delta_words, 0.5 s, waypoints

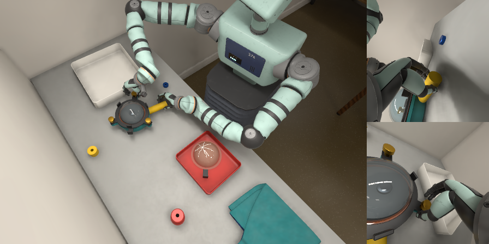R -231 893 638, 0 100 0, -96 0 29, 40, tips 11 11 104, 18 63 105, 3 64 105. L -92 956 624, -54 84 -1, 56 35 -75, 26, tips 10 -19 104, 17 -57 105, 2 -58 105. Base. Camera 979, 1 88 48, 100 -1 0

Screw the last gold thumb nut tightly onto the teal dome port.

R up 25 tipaway 0 open 10t501497500i500507500m500507500 L left 1 down 2 near 1 ccw 1 tipright 1 close 14t499500500i500501500m500501500 B500500500
